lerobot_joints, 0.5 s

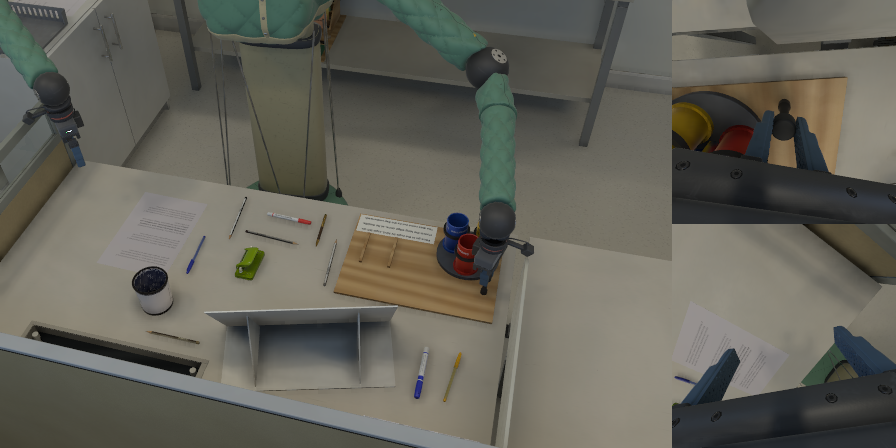R joints 72 77 -95 124 -107 73 -79, 563 -423 221, 0 0 -100, -78 -63 0, 110. L joints 25 57 -28 71 61 -81 66, 730 739 74, 1 1 -100, 93 -37 0, 24. Torso joints 837. Base. Camera 1947 601 1519, -67 -14 -72, -17 98 -3
{"right_j1.pos": 72.0, "right_j2.pos": 77.1, "right_j3.pos": -95.4, "right_j4.pos": 123.8, "right_j5.pos": -106.9, "right_j6.pos": 73.1, "right_j7.pos": -79.3, "right_grip.pos": 100, "left_j1.pos": 25.1, "left_j2.pos": 57.3, "left_j3.pos": -27.6, "left_j4.pos": 71.3, "left_j5.pos": 61.3, "left_j6.pos": -81.5, "left_j7.pos": 66.3, "left_grip.pos": 22, "t1.pos": 836.9, "forward.pos": 0.0, "left.pos": 0.0, "turn_left.pos": 0.0}

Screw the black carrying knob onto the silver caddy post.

{"right_j1.pos": 72.0, "right_j2.pos": 77.2, "right_j3.pos": -95.4, "right_j4.pos": 123.9, "right_j5.pos": -106.9, "right_j6.pos": 73.1, "right_j7.pos": -79.3, "right_grip.pos": 100, "left_j1.pos": 22.3, "left_j2.pos": 61.3, "left_j3.pos": -20.0, "left_j4.pos": 80.9, "left_j5.pos": 63.0, "left_j6.pos": -89.9, "left_j7.pos": 99.5, "left_grip.pos": 0, "t1.pos": 837.0, "forward.pos": 0.0, "left.pos": 0.0, "turn_left.pos": 0.0}
